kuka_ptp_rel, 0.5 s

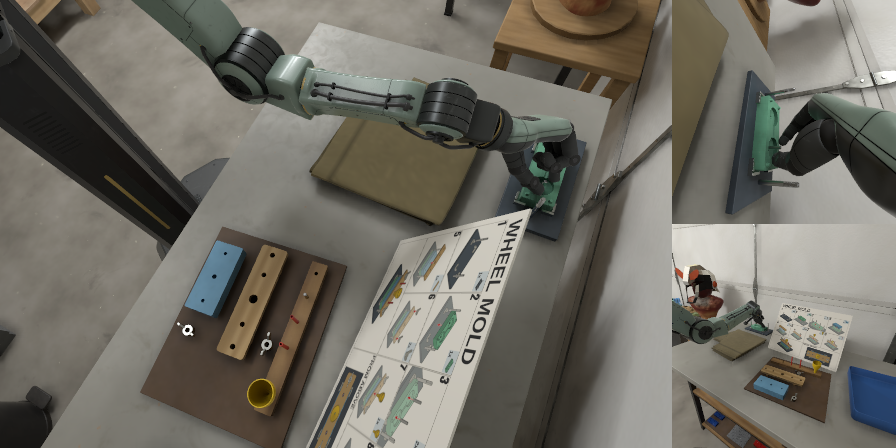R joints 57 37 66 25 -51 -77, 564 -638 59, 12 -61 -78, 99 3 13, 5, tips 20 38 149, 21 74 151, 8 51 85, -13 49 77. Torso joints 588. Base. Camera 120 -783 714, 13 39 -91, 85 -52 -10

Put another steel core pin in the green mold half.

PTP_REL {A1 1.27, A2 -2.17, A3 9.24, A4 -0.45, A5 -7.07, A6 1.69}
GRIP(6.3)
SET_middle({middle_x 0.0, middle_y -0.7, middle_z 2.2})
SET_ring({ring_x 0.0, ring_y 0.0, ring_z 1.0})
